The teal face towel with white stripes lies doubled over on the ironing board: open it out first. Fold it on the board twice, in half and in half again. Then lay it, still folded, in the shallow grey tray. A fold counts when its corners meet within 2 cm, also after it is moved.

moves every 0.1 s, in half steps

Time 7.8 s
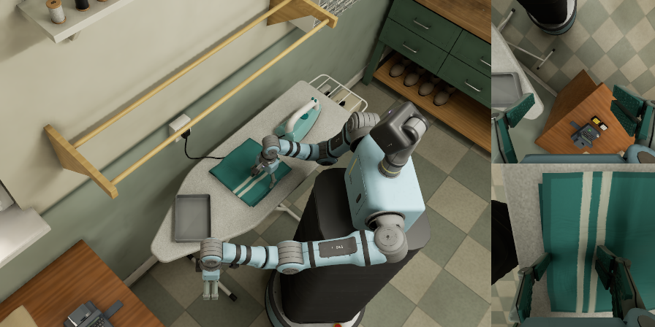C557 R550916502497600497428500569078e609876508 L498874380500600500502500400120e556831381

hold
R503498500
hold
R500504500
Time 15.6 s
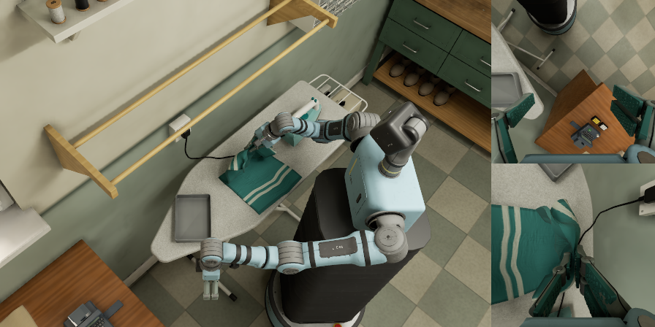C557 R533881519456589514437458566005e603865529 L498874380500600500502500400120e556831381

R430464569507502502500
R428476569504502496500
R423486570502502487500
R422496572498502480500
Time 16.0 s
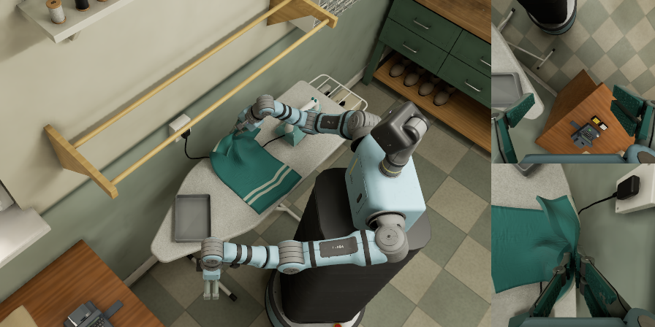C557 R518875534462591515435462566005e589856531 L498874380500600500502500400120e556831381

R420506570496500479500
R428510563495500480500
R436512558495500483500
R452510545498500486500
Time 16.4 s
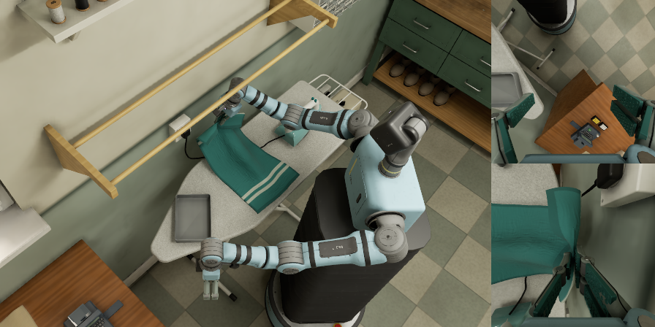C557 R504877546476597510431476568005e570841526 L498874380500600500502500400120e556831381

R475504523
R491500505
hold
hold
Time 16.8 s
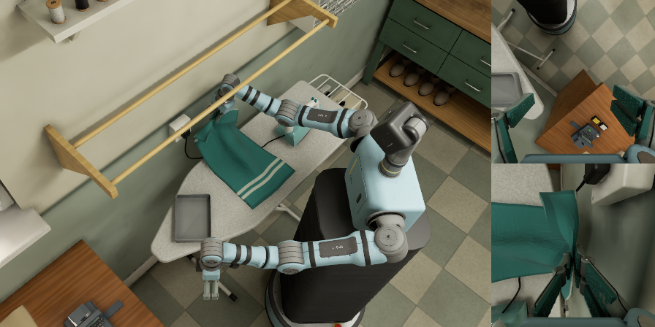C557 R499878550480597510430479568005e566836524 L498874380500600500502500400120e556831381

R501500499499500499500
hold
hold
hold
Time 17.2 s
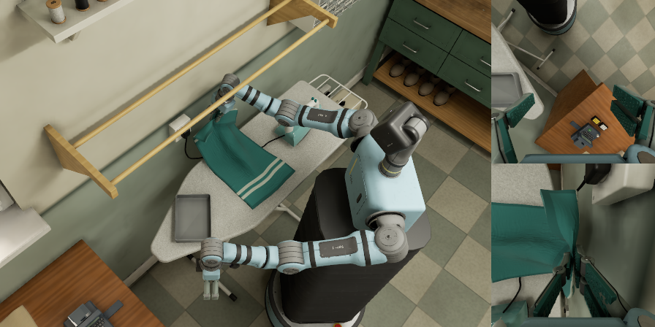C557 R499878550480598510430479568005e566835524 L498874380500600500502500400120e556831381

hold
hold
hold
hold
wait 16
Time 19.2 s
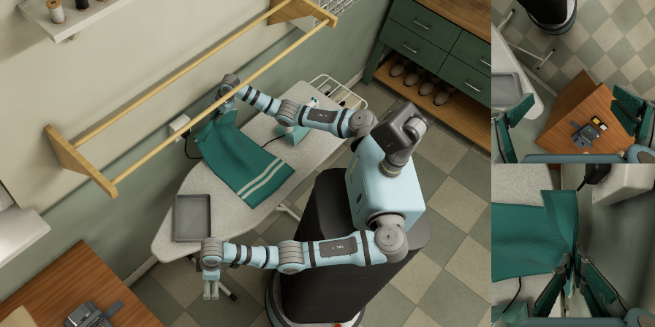C557 R499878550480598510430479568005e566835524 L498874380500600500502500400120e556831381

R494542508505498511500
R488586514511498523500
R485606517
R484598515504500510500
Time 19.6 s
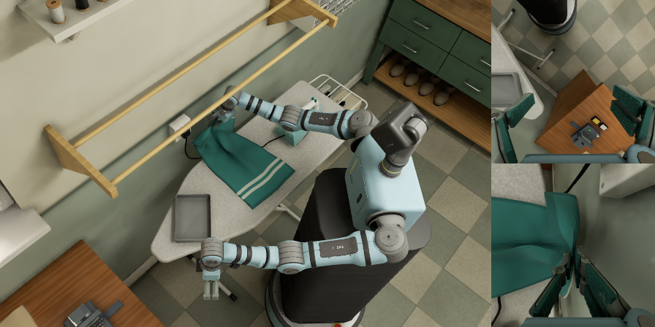C557 R497894553472595513432470567005e570843524 L498874380500600500502500400120e556831381

R488590511507500510500
R494584506510500516500
R500578500
R500570500504500507510
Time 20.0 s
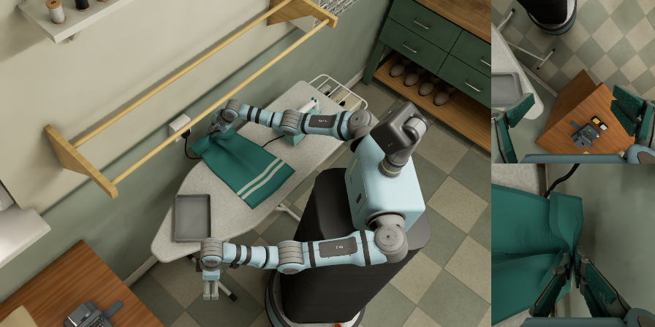C557 R496910554466592517434463566005e571846522 L498874380500600500502500400120e556831381

R500544500
R500516500501500501500
hold
R500498500500500500515
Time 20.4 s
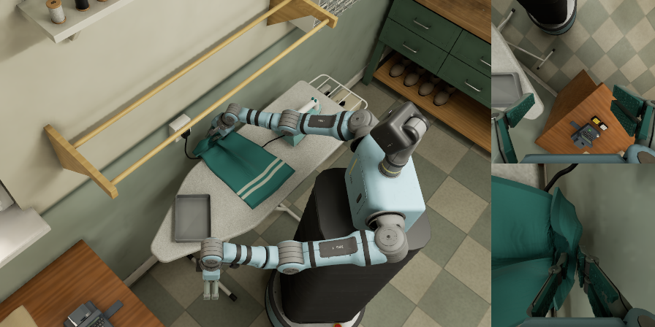C557 R496915554465592518434462565017e569845520 L498874380500600500502500400120e556831381

hold
R500500500
hold
R501498499500500500507
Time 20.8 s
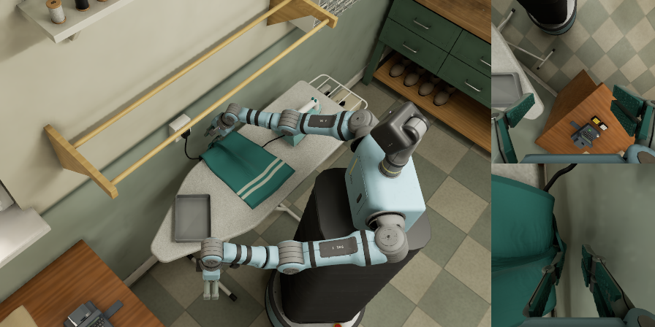C557 R496915554465592518434462565032e569845520 L498874380500600500502500400120e556831381

R503480497
R504462496500500500506
R506452494496500493500
R506450494492500486507
